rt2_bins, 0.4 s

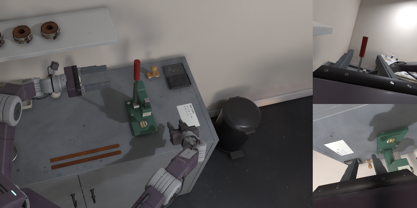R 711 -130 103, 56 54 -63, -69 72 0, 42. L 611 152 368, 69 -73 0, -72 -68 10, 69. Camera -37 -303 1484, 49 18 -85, 48 -87 9

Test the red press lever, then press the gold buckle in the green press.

1 128 128 128 128 128 128 157 128 128 128 128 128 128 95
